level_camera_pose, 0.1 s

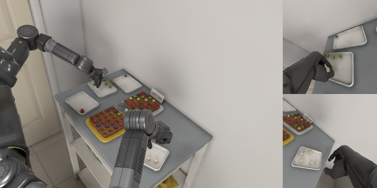R 88 654 516, -1 100 0, 74 0 67, 12, tips 15 27 125, 15 66 126, 6 44 74, -10 40 66, -22 39 60. L -199 785 1023, 0 100 0, -28 1 -96, 0, tips 15 -36 125, 16 -59 126, 6 -44 69, -10 -41 62, -21 -40 55. Base. Camera 827, 4 63 77, 100 -6 0
R522663379499600500574500567012t500500500i500500500m500500500r500500500l500500500 L450696506500600500472501404000t500500500i500500500m500500500r500500500l500500500 B500500500

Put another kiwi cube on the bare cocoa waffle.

L454689497500600500462500407000t501493498i501507498m500500499r499499500l500500499
